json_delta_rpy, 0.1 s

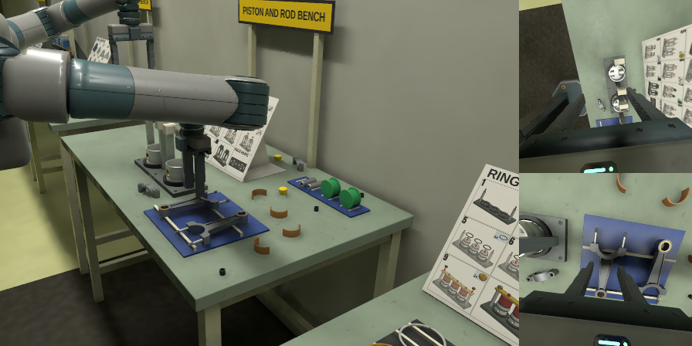R 528 9 75, 0 0 -100, 2 -100 0, 57. L 501 380 329, 0 0 -100, 100 3 0, 100. Base. Camera 54 -1071 604, 50 78 -38, 85 -53 1

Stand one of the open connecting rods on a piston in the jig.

{"right": {"position": {"x": 0.4, "y": 0.1, "z": -7.4}}}
